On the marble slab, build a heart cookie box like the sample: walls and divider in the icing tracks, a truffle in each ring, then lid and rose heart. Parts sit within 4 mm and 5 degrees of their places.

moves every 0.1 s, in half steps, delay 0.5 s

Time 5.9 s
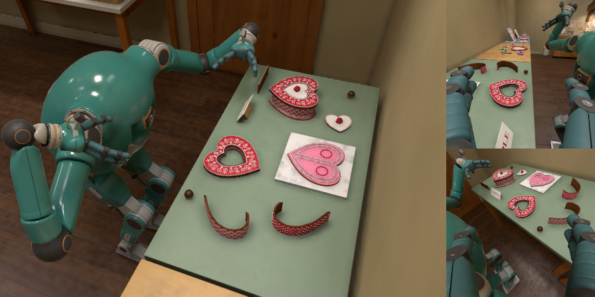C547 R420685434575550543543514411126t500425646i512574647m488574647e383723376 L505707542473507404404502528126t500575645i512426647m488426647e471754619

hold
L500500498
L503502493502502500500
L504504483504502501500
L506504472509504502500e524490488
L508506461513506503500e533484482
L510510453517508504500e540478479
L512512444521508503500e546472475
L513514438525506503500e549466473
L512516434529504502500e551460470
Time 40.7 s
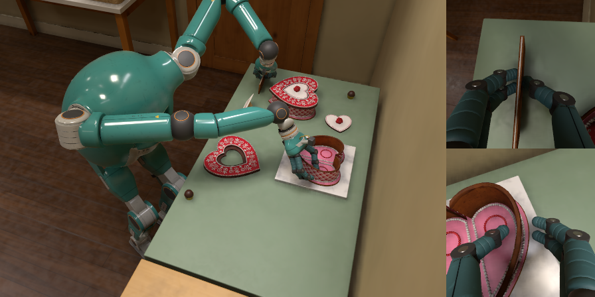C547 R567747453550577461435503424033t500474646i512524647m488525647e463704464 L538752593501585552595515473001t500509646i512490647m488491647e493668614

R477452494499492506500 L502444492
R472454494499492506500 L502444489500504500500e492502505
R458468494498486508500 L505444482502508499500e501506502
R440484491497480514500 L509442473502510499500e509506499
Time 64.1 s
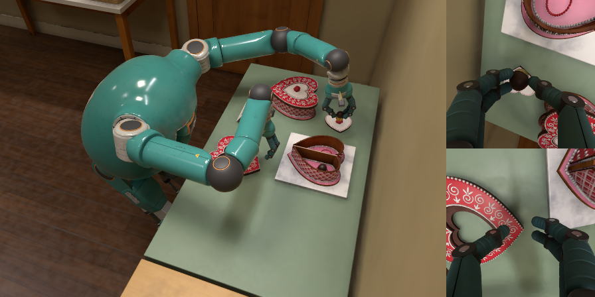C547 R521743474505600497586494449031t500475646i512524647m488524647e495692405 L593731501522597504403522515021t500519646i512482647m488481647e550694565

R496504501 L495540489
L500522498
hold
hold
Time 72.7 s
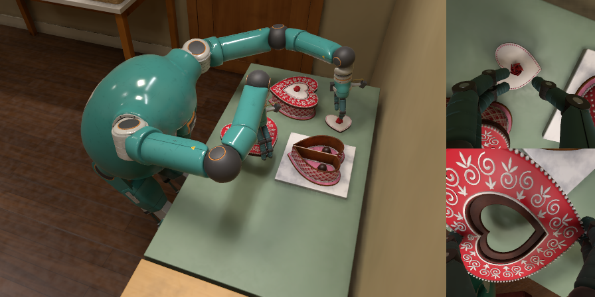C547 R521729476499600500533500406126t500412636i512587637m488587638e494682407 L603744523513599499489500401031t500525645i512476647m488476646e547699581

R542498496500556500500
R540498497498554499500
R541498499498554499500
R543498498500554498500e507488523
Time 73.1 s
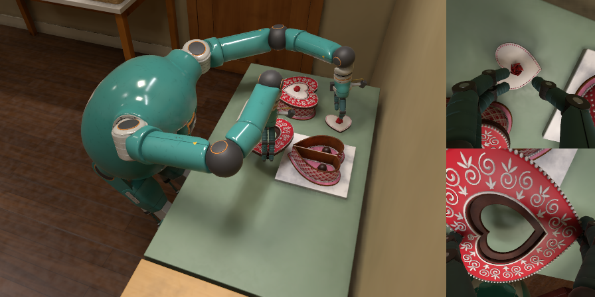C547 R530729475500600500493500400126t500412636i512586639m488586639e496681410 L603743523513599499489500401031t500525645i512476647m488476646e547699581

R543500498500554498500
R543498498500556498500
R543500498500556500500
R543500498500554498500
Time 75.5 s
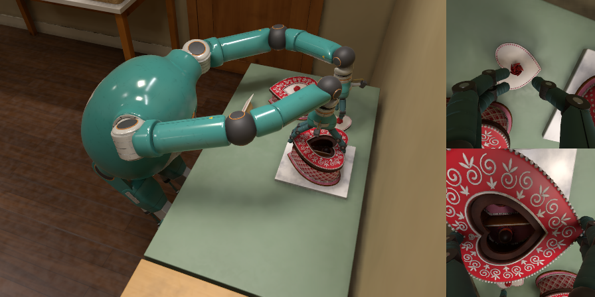C547 R572734473500600500407500538126t500413637i512586639m488585639e506684440 L603743523513599499489500401031t500525645i512476647m488476646e547699581

R500510500 L500532500
L500518498
L500508500
hold
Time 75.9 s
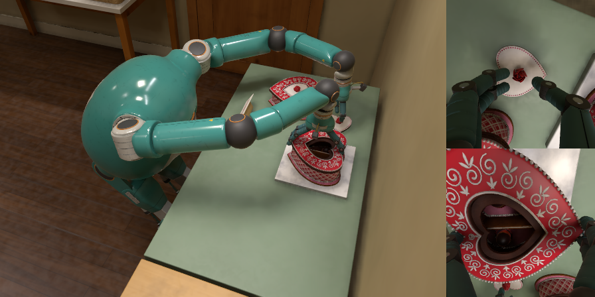C547 R571737474501600500407501537126t500413637i512586639m488585639e506685438 L604750524514599499490500401031t500525645i512476647m488476646e547702582

L500500500
R500500500t500507504i500494503m500495503 Lt500497500i500504500m500503500
Rt500502501i500498501m500498501 Lt500496500i500505500m500504500
Rt500499499i500501499m500501499 Lt500496500i500505500
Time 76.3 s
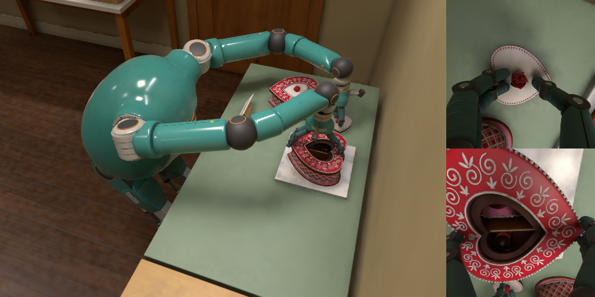C547 R571739474501600499407501537126t500413637i512586639m488585639e506686437 L604755524514599499490500401031t500525645i512476647m488477646e547704582

Rt500498498i500502498m500502498 Lt500496500i500505500m500504500
Rt500497497i500503497m500504497 Lt500496500i500505500m500504500
Rt500496496i500505497m500505497 Lt500496500i500505500m500504500
Rt500489491i500513492m500513493 Lt500496501i500506500m500504501
Rt500490492 Lt500501500i500500499m500504500
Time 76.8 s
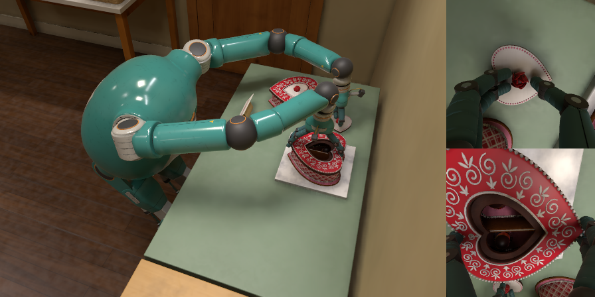C547 R571739474501600499407501537126t500412637i512586639m488586639e506686437 L604755524514599499490500401025t500522645i512480647m488479646e547704582

Ri500509495m500508495 Lt500498499i500503499m500501500
Rt500497498i500505497m500503498 Lt500495498i500505498m500502499
R500496500 L500498500i500504499m500501499
R500476498m500501499 L500476500
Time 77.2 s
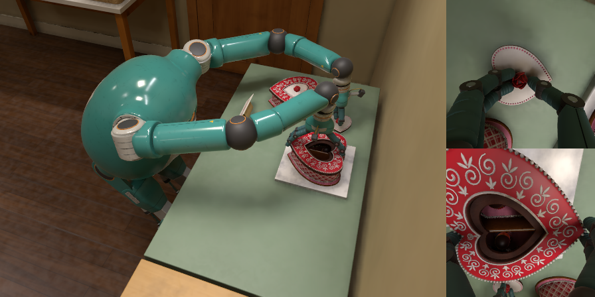C547 R571739474501600499407501537126t500406631i512594634m488593634e506686437 L604755524514599499490500401017t500518646i512484647m488483647e547704582

R493454496t500499500 L500450498498502500500
R464448480 L494422493498506500500t500496499
R436456462 L491404486500514500500m500502499
R416470446 L483402469501530498500
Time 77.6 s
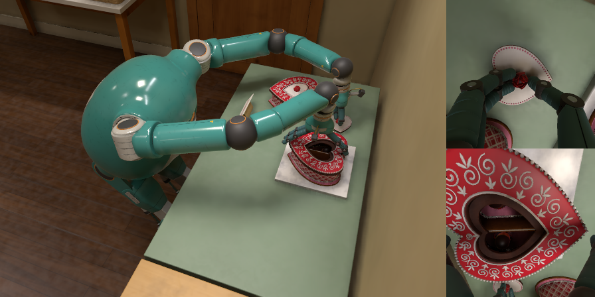C547 R571739474501600499407501537126t500399626i512602629m488601629e506686437 L604755524514599499490500401017t500518646i512485647m488484647e547704582

R406484442502500501500e446470389 L473416455502544500500
R402492443 L469444448500554500500
R402492443 L469468446500558500500t500495498
R405490444 L468486444502558500500m500503499
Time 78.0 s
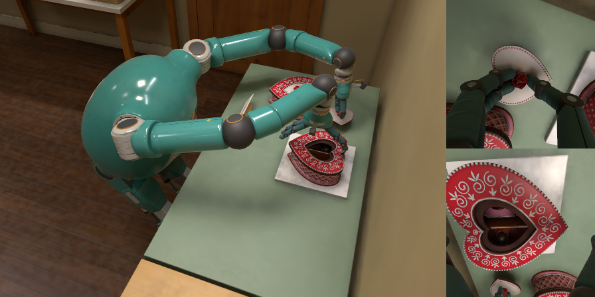C547 R566730471501600499407501537126t500398626i512602629m488602629e505681434 L604743523514599497486499401016t500518646i512485647m488484646e547700581

R412492447 L468496442502558500500
R428494457 L468498442500558500500i500505498
R450496471 L468498442500558500500
R474498485 L468498444500558500500
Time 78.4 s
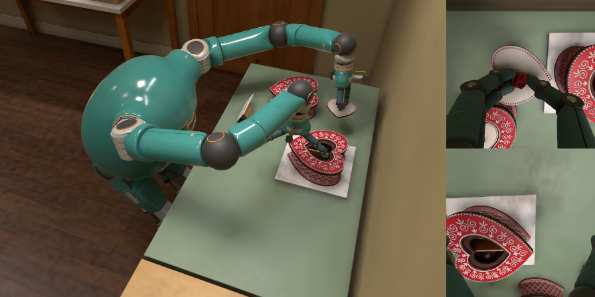C547 R544726457502600500407502537126t500398626i512602629m488602629e490674406 L597727512512599492449500414016t500518646i512485647m488484646e548692575

L468500444500558500500
L468498444500558500500
R500500500 L468498442500558498500
L468498442500558498500
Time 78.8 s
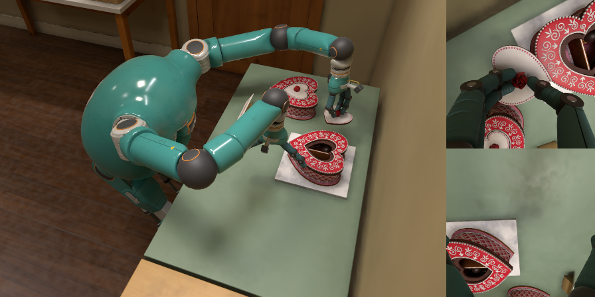C547 R528725448501600500407501537126t500398626i512602629m488602629e478673393 L590726499508599488418500443016t500518645i512485647m488484646e549693568

L468498442500558500500
L470498443500558500500
L471504447500552498500
L479518464500538498500
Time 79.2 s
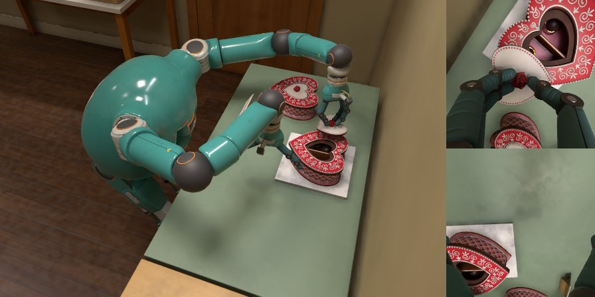C547 R527725447501600500407501537126t500398626i512602629m488602629e477673392 L583725487503599486401500483016t500518645i512485647m488484646e550693559

L489532480500522500500
L496526493
L500510498500502500500
hold
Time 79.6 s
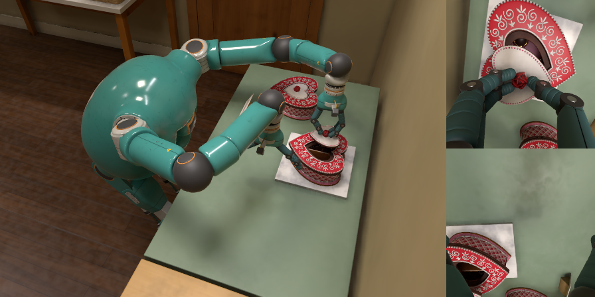C547 R527725447501600500407501537126t500398626i512602629m488602629e477673392 L577725476497599486402500521016t500518645i512485647m488484646e550693551

hold
L500514500495494497500
L498528500492490494500
L499530502
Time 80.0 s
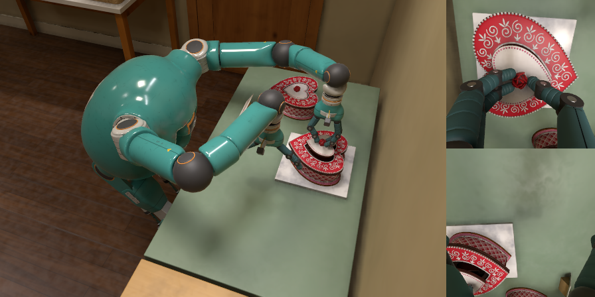C547 R527725447501600500407501537126t500398626i512602629m488602629e477673392 L575730472495599486406500535016t500518645i512485647m488484646e549695546

L500520500498498499500
L500518500
L500516500
L500512500
hold
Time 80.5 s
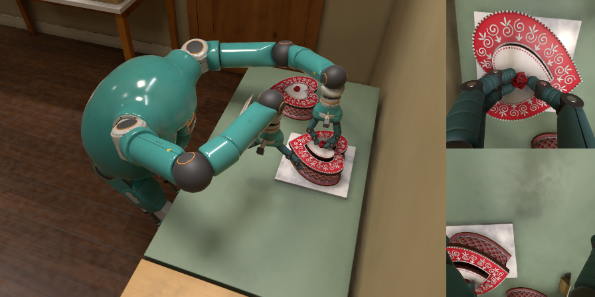C547 R527725447501600500407501537126t500398626i512602629m488602629e477673392 L574734472499599483405504531016t500518645i512485647m488484646e550698550

hold
L502500500500500500500
hold
hold
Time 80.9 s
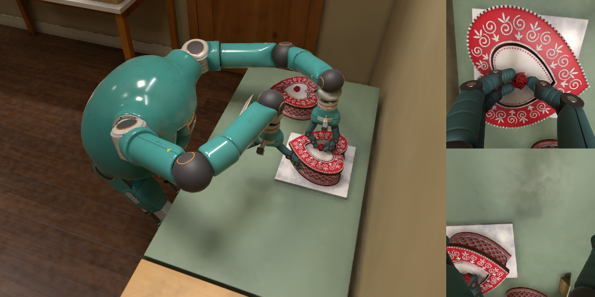C547 R527725447501600500407501537126t500398626i512602629m488602629e477673392 L574736472499598482405505530015t500517645i512485647m488484646e550699551

hold
L500502500t500497499i500504499
L500504500t500498500i500502500m500501500
L498508500t500501500i500499500m500499500
L500510500t500502500i500498500m500498500
L500510500502500501500t500504500i500497500m500497500
Lt500505500i500496499m500496500
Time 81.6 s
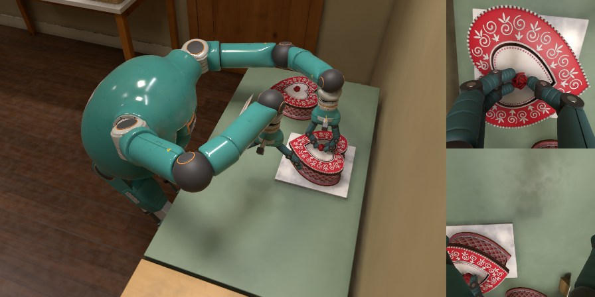C547 R527725447501600500407501537126t500398626i512602629m488602629e477673392 L575736472499598482405505530016t500517645i512485647m488484646e550699551

Lt500512501i500489500m500489501
Lt500516502m500485501
Lt500516502i500492500m500484501
L500508500500500500500t500514502m500488501
Lt500512501m500498500
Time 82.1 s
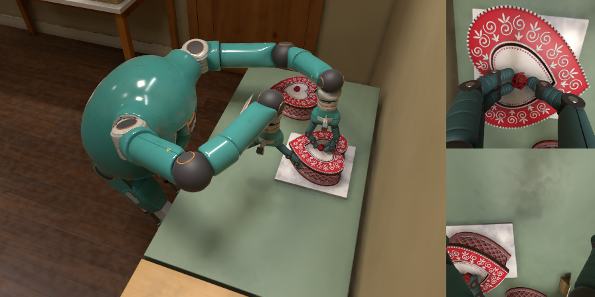C547 R527725447501600500407501537126t500398626i512602629m488602629e477673392 L574737472499598483405504530019t500518644i512482647m488483645e550699551

Lt500511502m500504500
hold
Lt500508502
L498508500m500502500
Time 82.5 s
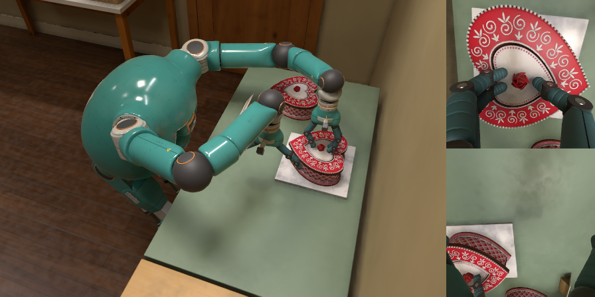C547 R527725447501600500407501537126t500398626i512602629m488602629e477673392 L575736472499598483405504530038t500527644i512472647m488470646e550699551

L496494501t500506502
L497474503
L487458522498494499500t500500501
L471454550496488499500t500493499
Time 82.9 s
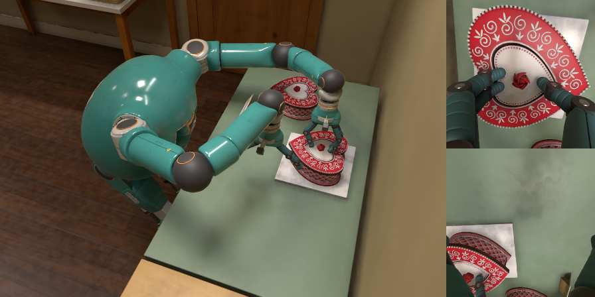C547 R527725447501600500407501537126t500398626i512602629m488602629e477673392 L575736472499598482405504530045t500533645i512471647m488470647e550699551

L458466574493482497500t500492499
L450482587493480497500
L447492590494478499500
L447494590492478500500
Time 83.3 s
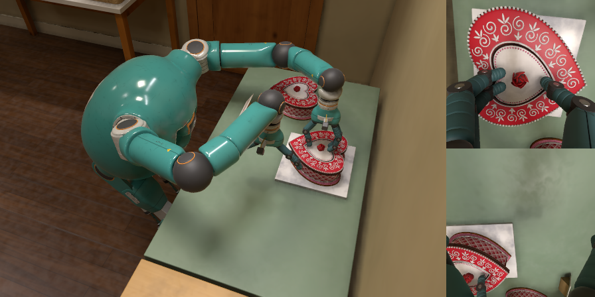C547 R527725447501600500407501537126t500398626i512602629m488602629e477673392 L574733473499598483405504530051t500539647i512471647m488471647e550697552

L449492588492480500500
L452492585494482501500
L459494569496484501500
L471498550496488501500
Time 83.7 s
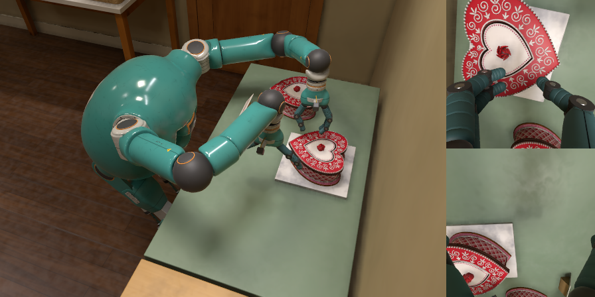C547 R527725447501600500407501537126t500398626i512602629m488602629e477673392 L565727489504597478402508517043t500531646i512471647m488471647e549697574

L484498528498492500500
L494500512
hold
hold
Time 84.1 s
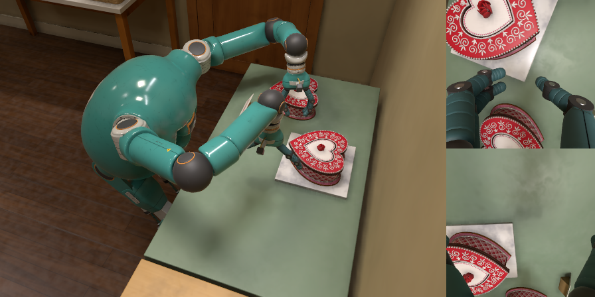C547 R527725447501600500407501537126t500398626i512602629m488602629e477673392 L555725507509596474400509501043t500531646i512471647m488471647e541695595

hold
hold
hold
hold
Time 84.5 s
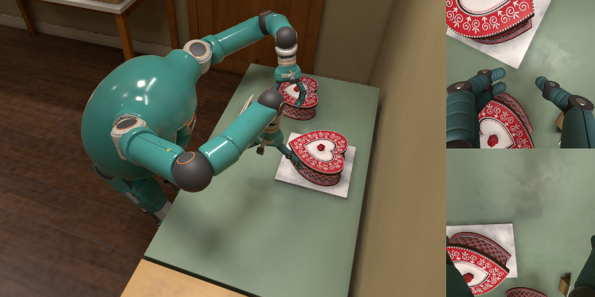C547 R527725447501600500407501537126t500398626i512602629m488602629e477673392 L552725513511596473401510496043t500531646i512471647m488471647e539694599

hold
hold
hold
hold
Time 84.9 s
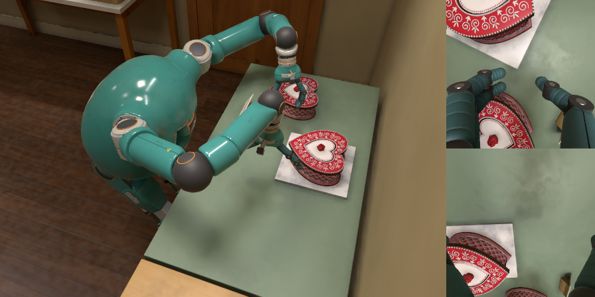C547 R527725447501600500407501537126t500398626i512602629m488602629e477673392 L552725513510596473401509496043t500531646i512471647m488471647e539694599

hold
hold
hold
hold
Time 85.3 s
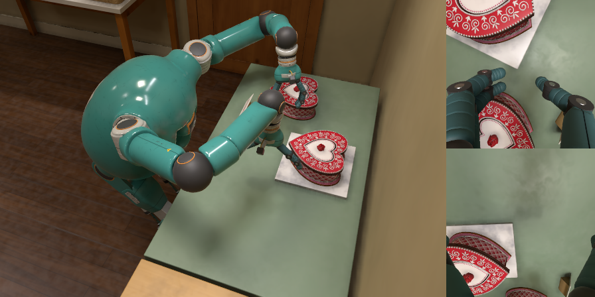C547 R527725447501600500407501537126t500398626i512602629m488602629e477673392 L552725513510596473401509496043t500531646i512471647m488471647e539694599

done
